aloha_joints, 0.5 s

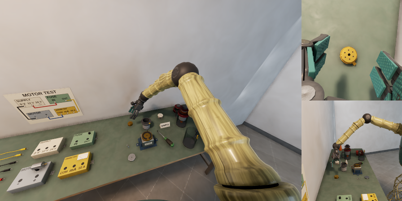R joints 112 -3 23 69 21 -47 75, 868 128 977, -12 57 -81, 98 21 0, 81. Torso joints 751. Base. Camera 139 -6 1619, 83 -5 -56, -6 -100 0
[1.956, -0.045, 0.407, 1.206, 0.364, -0.819, 1.303, 0.72, 0.751, 0.000, 0.000, 0.000]

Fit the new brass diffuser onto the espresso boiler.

[1.914, -0.064, 0.403, 1.156, 0.345, -0.847, 1.279, 0.72, 0.751, 0.000, 0.000, 0.000]
